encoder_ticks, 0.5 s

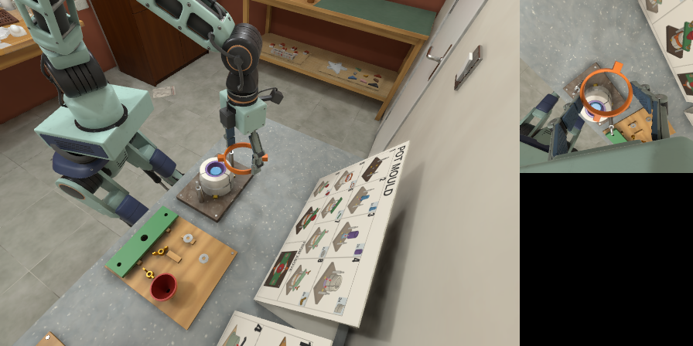R joints 36 24 35 102 -16 58 -45, 499 -74 999, 1 0 -100, 77 -64 1, 103. Torso joints 343. Base. Camera 602 -495 1482, -8 61 -79, 98 20 6
2460,2326,2441,3208,1863,2710,1531,103,343,0,0,2048

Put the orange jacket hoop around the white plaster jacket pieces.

2476,2230,2370,3384,1931,2608,1785,97,343,0,0,2048
